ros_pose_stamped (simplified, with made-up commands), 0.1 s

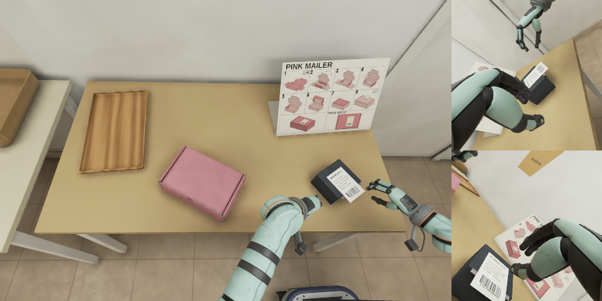R 470 42 174, 49 29 -82, 71 41 57, 23, tips 13 21 104, 18 57 105, 4 57 105. L 419 272 193, 8 -15 -98, -49 85 -17, 30, tips 13 -18 104, 17 -60 105, 3 -61 105. Base. Camera 231 538 897, 49 -6 -87, -6 -100 4
right_pose: {position: {x: 0.4701, y: 0.0423, z: 0.1738}, orientation: {x: 0.477, y: 0.826, z: 0.259, w: 0.150}}
right_gripper: {position: 0.0233}
right_thumb: {thumb_x: 0.0125, thumb_y: 0.0212, thumb_z: 0.1043}
right_index: {index_x: 0.0176, index_y: 0.0573, index_z: 0.1052}
right_middle: {middle_x: 0.0040, middle_y: 0.0570, middle_z: 0.1052}
left_pose: {position: {x: 0.4193, y: 0.2716, z: 0.1932}, orientation: {x: -0.258, y: 0.962, z: -0.084, w: 0.021}}
left_gripper: {position: 0.0297}
left_thumb: {thumb_x: 0.0129, thumb_y: -0.0181, thumb_z: 0.1044}
left_index: {index_x: 0.0175, index_y: -0.0601, index_z: 0.1054}
left_middle: {middle_x: 0.0035, middle_y: -0.0608, middle_z: 0.1052}
base: {forward: 0.0000, left: 0.0000, turn_left: 0.000}

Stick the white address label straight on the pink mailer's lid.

right_pose: {position: {x: 0.4699, y: 0.0434, z: 0.1738}, orientation: {x: 0.477, y: 0.827, z: 0.258, w: 0.151}}
right_gripper: {position: 0.0239}
right_thumb: {thumb_x: 0.0123, thumb_y: 0.0212, thumb_z: 0.1044}
right_index: {index_x: 0.0175, index_y: 0.0575, index_z: 0.1052}
right_middle: {middle_x: 0.0040, middle_y: 0.0572, middle_z: 0.1053}
left_pose: {position: {x: 0.4192, y: 0.2728, z: 0.1929}, orientation: {x: -0.258, y: 0.962, z: -0.086, w: 0.021}}
left_gripper: {position: 0.0302}
left_thumb: {thumb_x: 0.0131, thumb_y: -0.0178, thumb_z: 0.1044}
left_index: {index_x: 0.0174, index_y: -0.0603, index_z: 0.1054}
left_middle: {middle_x: 0.0035, middle_y: -0.0610, middle_z: 0.1053}
base: {forward: 0.0063, left: -0.0295, turn_left: 0.027}
